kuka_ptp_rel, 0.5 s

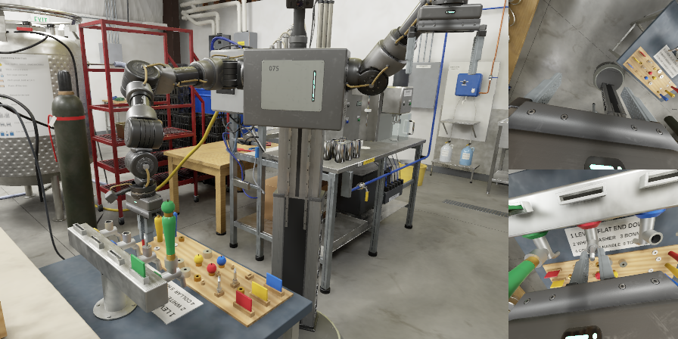R joints 89 26 -125 73 -55 8 -17, 591 -292 217, 0 0 -100, -38 -92 0, 18. L joints -29 146 38 90 -83 47 126, 493 397 671, 0 0 -100, 0 -100 0, 110. Torso joints 919. Base. Camera 1350 267 655, -92 -30 -26, -31 95 1

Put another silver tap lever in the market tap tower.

R: PTP_REL {A1 -0.45, A2 1.11, A3 3.48, A4 14.79, A5 -2.48, A6 -8.52, A7 12.04}
R: GRIP(27.9)
L: PTP_REL {A1 -0.13, A2 0.07, A3 -0.11, A4 -0.24, A5 0.03, A6 0.04, A7 -0.19}
